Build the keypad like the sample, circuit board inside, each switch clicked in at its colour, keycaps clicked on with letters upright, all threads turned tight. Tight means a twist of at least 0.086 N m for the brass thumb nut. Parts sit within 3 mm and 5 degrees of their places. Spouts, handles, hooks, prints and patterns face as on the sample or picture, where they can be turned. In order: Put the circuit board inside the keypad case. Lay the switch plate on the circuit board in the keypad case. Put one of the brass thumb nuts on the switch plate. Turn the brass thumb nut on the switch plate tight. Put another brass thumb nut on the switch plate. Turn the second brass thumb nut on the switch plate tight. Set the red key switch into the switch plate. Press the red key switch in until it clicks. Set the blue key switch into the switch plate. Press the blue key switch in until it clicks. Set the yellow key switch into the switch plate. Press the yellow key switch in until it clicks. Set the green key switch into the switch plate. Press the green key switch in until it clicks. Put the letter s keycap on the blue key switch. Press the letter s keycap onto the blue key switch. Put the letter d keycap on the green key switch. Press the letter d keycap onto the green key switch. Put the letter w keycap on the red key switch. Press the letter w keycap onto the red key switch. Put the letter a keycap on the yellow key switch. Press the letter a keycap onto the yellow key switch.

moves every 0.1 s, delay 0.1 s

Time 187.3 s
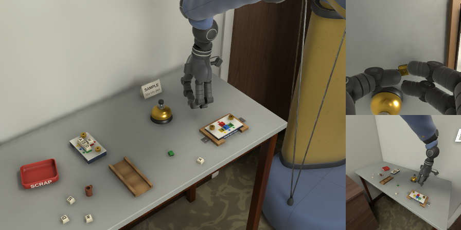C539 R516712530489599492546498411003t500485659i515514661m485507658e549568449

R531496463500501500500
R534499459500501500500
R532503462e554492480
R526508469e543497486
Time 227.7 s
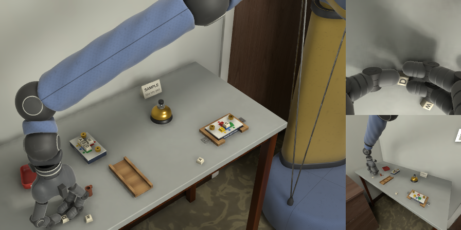C539 R427721423500600500568500573006t500483659i515508658m485515661e519593476

R518472512500505500500
R528479519500509500500e530482470
R535491527501512500500e535491470
R541498532501514500500
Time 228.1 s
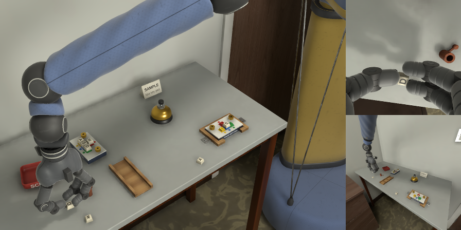C539 R434712427500600499573501568006t500483659i515508658m485515661e531580462

R545499535501516499500
R547499536501517499500
R547499537501517499500
R548499536501517499500
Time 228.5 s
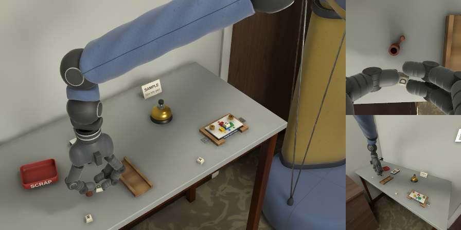C539 R452711441500600498587501550006t500483659i515508658m485515661e550572449

R548499536502517499500
R548499536502517499500
R547500537501518499500
R547500536501518499500
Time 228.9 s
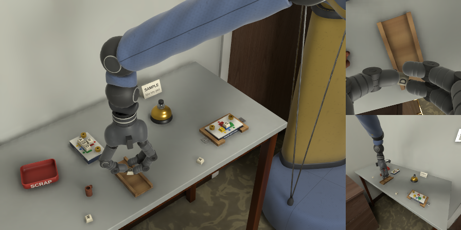C539 R472711456500600499596500527006t500483659i515508658m485515661e564565442

R547499536501517499500
R547499536501517499500
R547499536501517499500e513491496
R547499535501517499500
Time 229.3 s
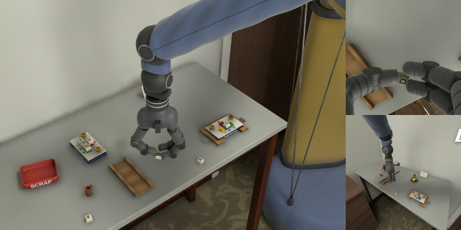C539 R492711471500600499600500501006t500483659i515508658m485515661e574560439

R546499536501517499500
R547499535501516499500
R546498535501516500500
R546499535501517500500t500504498m500493496
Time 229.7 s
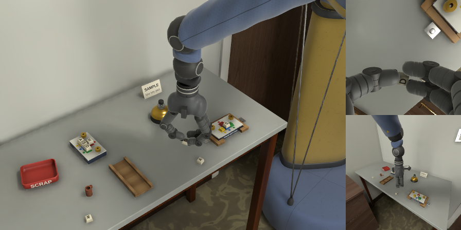C539 R511711486500600499597499476006t500483659i515508658m485515661e580556437

R547499535500517499500
R546499536500517499500e500500500
R544498535501516499500
R540498531501514499500
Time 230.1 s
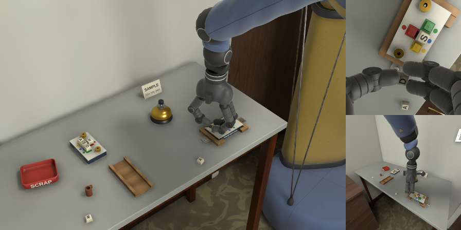C539 R531711501500600499588499452006t500483659i515508658m485515661e583555436

R533499525500512499500
R523503517500509499500
R514506511500505499500
R507504506
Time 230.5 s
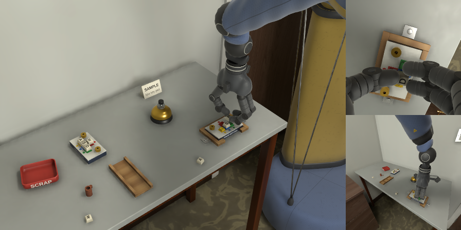C539 R545712511500600499578499437006t500483659i515508658m485515661e583558436

hold
R501499501
hold
hold
R500500501
